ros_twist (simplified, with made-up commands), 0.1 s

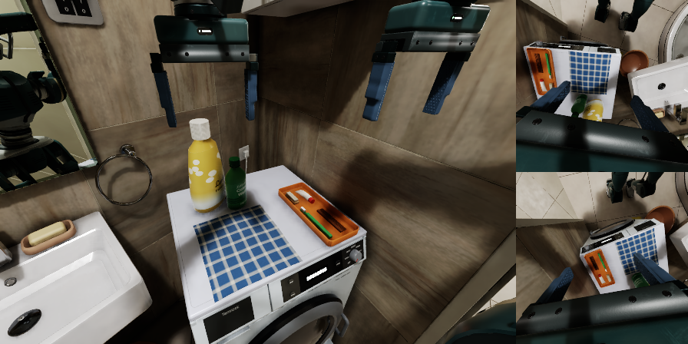R 347 -332 1299, 0 0 -100, 0 100 0, 110. L 443 -56 1287, 0 0 -100, 0 100 0, 110. Base. Camera 115 -27 1371, 82 -26 -51, -30 -95 0

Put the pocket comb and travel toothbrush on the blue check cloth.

right_twist: {linear: {x: 0.000, y: 0.000, z: 0.000}, angular: {x: 0.00, y: 0.00, z: 0.00}}
right_gripper: {position: 0.110}
left_twist: {linear: {x: -0.028, y: 0.041, z: -0.085}, angular: {x: -0.08, y: 0.02, z: 0.52}}
left_gripper: {position: 0.105}
cmd_vel: {linear: {x: 0.000, y: 0.000}, angular: {z: 0.00}}
